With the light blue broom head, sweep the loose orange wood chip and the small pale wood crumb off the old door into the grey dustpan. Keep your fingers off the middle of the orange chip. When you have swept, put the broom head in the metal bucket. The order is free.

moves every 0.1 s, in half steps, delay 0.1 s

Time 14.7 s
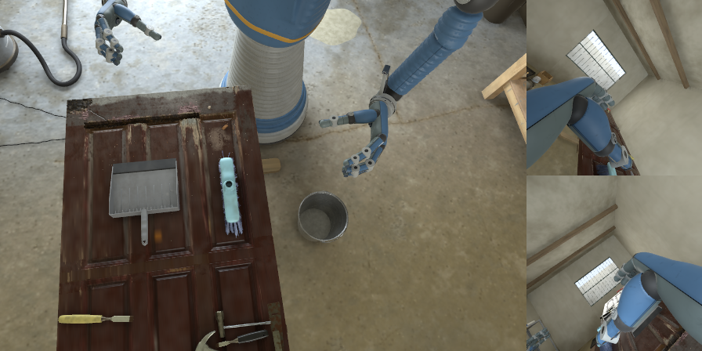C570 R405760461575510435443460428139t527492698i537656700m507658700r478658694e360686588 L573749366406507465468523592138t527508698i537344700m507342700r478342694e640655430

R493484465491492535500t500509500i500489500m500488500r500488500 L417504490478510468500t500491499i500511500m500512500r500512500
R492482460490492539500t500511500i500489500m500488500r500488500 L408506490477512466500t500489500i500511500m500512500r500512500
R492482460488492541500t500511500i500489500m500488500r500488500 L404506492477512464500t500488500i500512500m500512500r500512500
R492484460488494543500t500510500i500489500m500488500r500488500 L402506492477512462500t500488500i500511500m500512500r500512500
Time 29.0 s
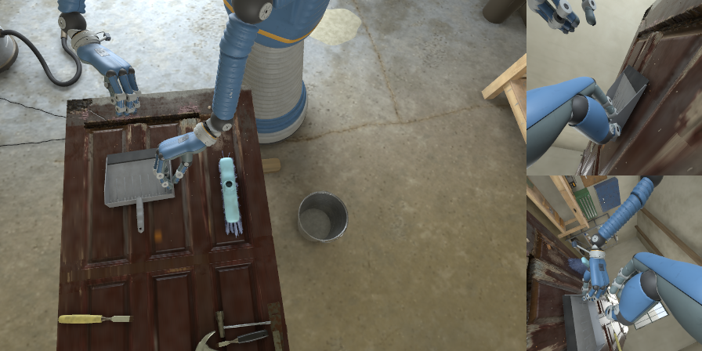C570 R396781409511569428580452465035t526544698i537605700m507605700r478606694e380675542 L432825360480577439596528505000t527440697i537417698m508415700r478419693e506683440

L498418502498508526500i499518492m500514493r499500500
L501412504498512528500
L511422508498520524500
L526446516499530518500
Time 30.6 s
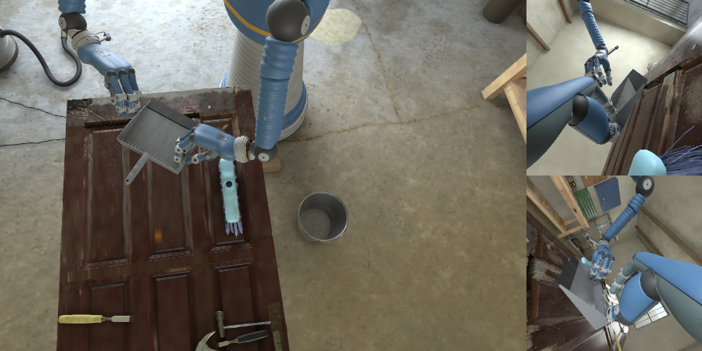C570 R396781409511569428580452465035t526544698i537605700m507605700r478606694e380675542 L450804374433569474569547445000t527439697i537417699m508414701r478420692e529680423

hold
hold
hold
hold
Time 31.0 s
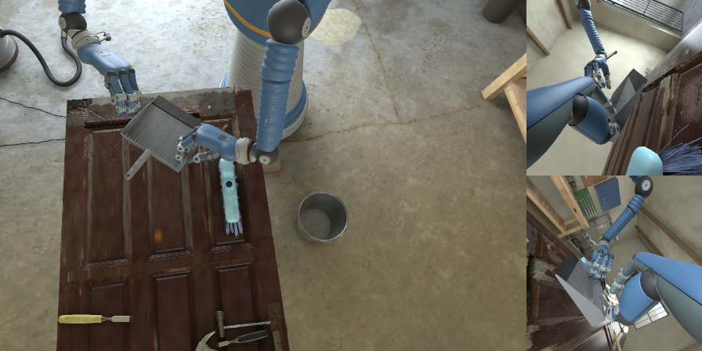C570 R396781409511569428580452465035t526544698i537605700m507605700r478606694e380675542 L451804375431569477567547443000t527440697i535417699m508414701r478419693e529681422

L499494504502500502500
L499494506
hold
hold
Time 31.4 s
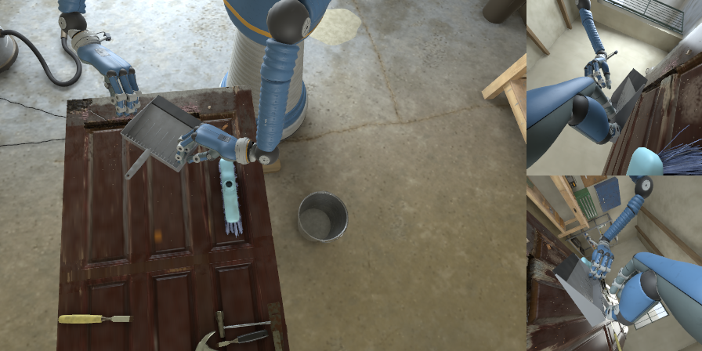C570 R396781409511569428580452465035t526544698i537605700m507605700r478606694e380675542 L451804375431569477567548443000t527440697i535417699m508414701r478419693e529681422

L502496502502500502500
hold
L502496502
hold
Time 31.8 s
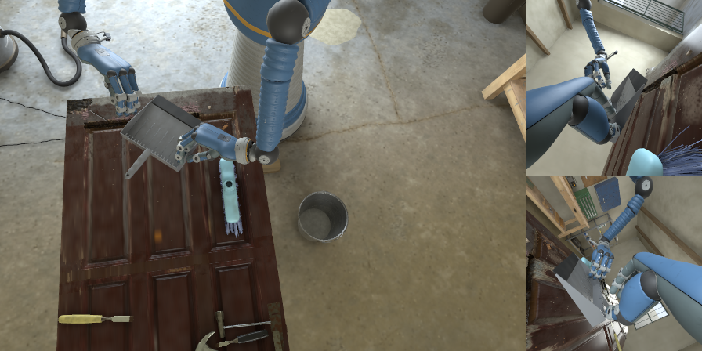C570 R396781409511569428580452465035t526544698i537605700m507605700r478606694e380675542 L450804376431569477567548443000t527440697i535417699m508414701r478419693e529681422

hold
Lt504470488m500517490
hold
hold
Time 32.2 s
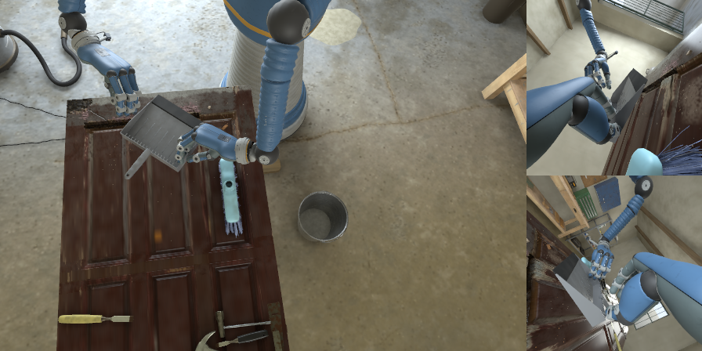C570 R396781409511569428580452465035t526544698i537605700m507605700r478606694e380675542 L450804376431569477567548443000t527440697i535417699m508414701r478419693e529681422

hold
hold
hold
hold
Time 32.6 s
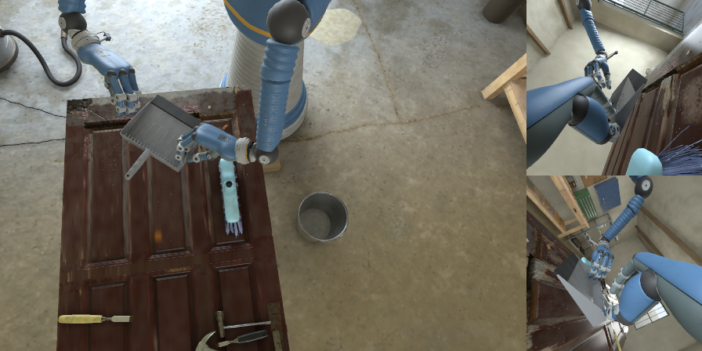C570 R396781409511569428580452465035t526544698i537605700m507605700r478606694e380675542 L450804376431569477567548443000t526440697i535417699m507414700r478420693e529681422

hold
hold
hold
hold
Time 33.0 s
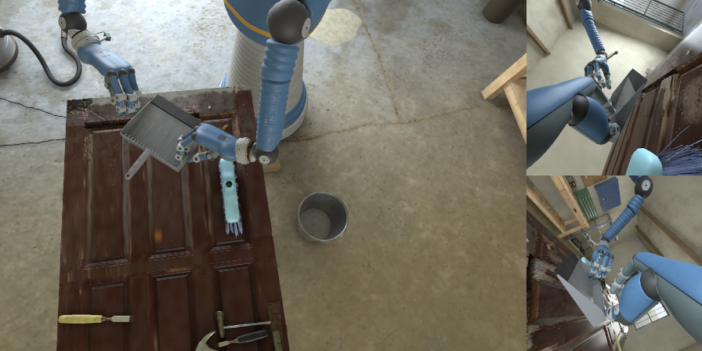C570 R396781409511569428580452465035t526544698i537605700m507605700r478606694e380675542 L450804376431569477567548443000t526440697i535417699m507414700r478420693e529681422

hold
R505510497504500503500
R507524491507500505500
R510544487509498507500
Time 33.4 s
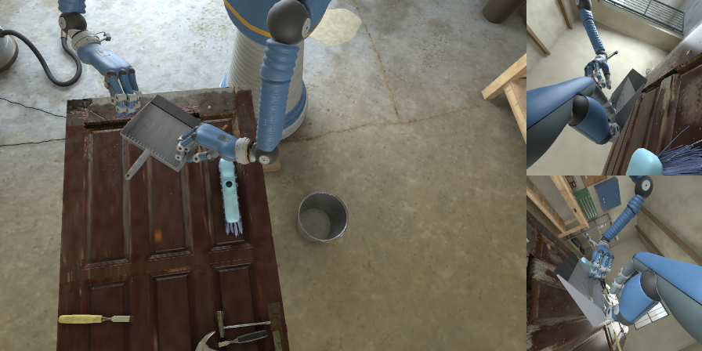C570 R396782409511569429581452465035t526544698i537605700m507605700r478606694e380675542 L450804376431569477567548443000t526440697i535417699m507414700r478420693e529681422

R510554487509498509500
R507558493507500507500
R507552497t500506500i500496500m500496500r500496500
R502542502t500507500m500495500r500495500e510548473
